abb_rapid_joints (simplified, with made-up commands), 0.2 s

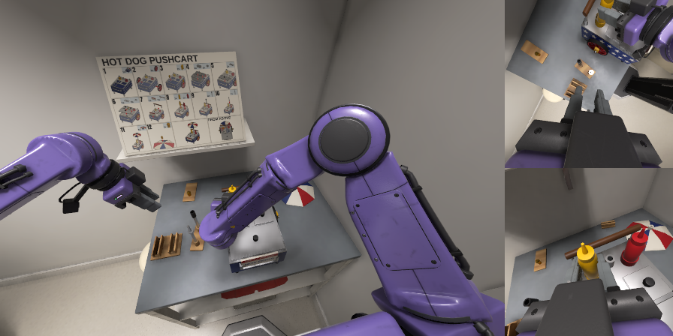R joints 130 -6 46 114 37 86 -64, 518 -26 217, 84 -23 -50, -26 -97 0, 32. L joints 103 66 95 115 -40 -101 12, 461 197 325, 11 -32 -94, -95 -32 0, 26. Torso joints 813. Base. Head -12 43. Camera 131 -17 715, 72 -15 -68, -21 -98 0
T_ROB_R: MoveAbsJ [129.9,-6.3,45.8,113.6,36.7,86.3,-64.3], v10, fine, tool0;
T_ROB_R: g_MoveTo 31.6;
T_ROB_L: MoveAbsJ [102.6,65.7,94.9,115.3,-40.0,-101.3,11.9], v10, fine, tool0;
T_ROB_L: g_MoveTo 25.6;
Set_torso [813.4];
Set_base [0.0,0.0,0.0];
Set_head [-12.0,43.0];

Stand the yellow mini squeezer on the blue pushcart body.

T_ROB_R: MoveAbsJ [129.6,-6.6,45.6,113.5,36.5,86.4,-64.0], v20, fine, tool0;
T_ROB_R: g_MoveTo 21.6;
T_ROB_L: MoveAbsJ [102.6,65.7,94.9,115.3,-40.0,-101.2,11.8], v10, fine, tool0;
